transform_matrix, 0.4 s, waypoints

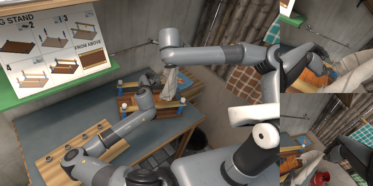R 566 -83 1241, 8 -20 -98, 56 -80 21, 0, tips 15 42 124, 24 52 125, 6 51 125, -13 48 120. L 612 -6 1100, 40 -82 -41, -90 -44 0, 40, tips 17 -20 124, 26 -75 125, 6 -76 125, -15 -75 121. Base. Camera -51 303 1730, 66 -23 -71, -27 -96 7
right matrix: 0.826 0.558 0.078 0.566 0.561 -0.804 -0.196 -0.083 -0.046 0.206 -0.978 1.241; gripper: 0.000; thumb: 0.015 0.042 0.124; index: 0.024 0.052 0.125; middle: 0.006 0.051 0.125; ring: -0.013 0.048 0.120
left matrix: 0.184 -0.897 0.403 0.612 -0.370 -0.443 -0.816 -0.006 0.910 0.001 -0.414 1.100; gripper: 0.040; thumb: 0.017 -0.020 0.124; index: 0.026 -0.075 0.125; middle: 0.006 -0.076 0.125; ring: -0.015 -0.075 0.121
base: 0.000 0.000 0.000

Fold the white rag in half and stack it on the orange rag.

right matrix: 0.827 0.557 0.078 0.566 0.561 -0.805 -0.195 -0.083 -0.046 0.205 -0.978 1.241; thumb: 0.022 0.074 0.108; index: 0.022 0.031 0.116; middle: 0.006 0.042 0.119; ring: -0.012 0.048 0.120
left matrix: 0.184 -0.896 0.403 0.624 -0.371 -0.443 -0.816 -0.026 0.910 0.000 -0.414 1.094; gripper: 0.035; thumb: 0.017 -0.021 0.124; index: 0.026 -0.073 0.125; middle: 0.006 -0.072 0.124; ring: -0.015 -0.073 0.121
